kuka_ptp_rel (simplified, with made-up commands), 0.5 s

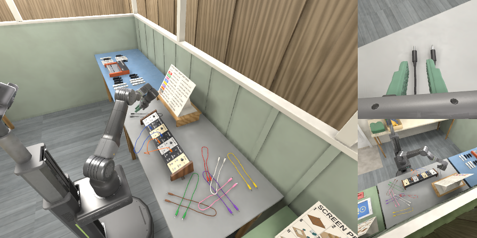R joints -48 67 36 43 91 66, 424 565 79, -63 30 -71, 39 92 4, 26. Torso joints 461. Base. Camera 164 -660 1012, 37 66 -65, 88 -47 2

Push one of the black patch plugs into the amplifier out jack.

PTP_REL {A1 -1.30, A2 2.31, A3 0.24, A4 0.58, A5 -0.81, A6 1.10}
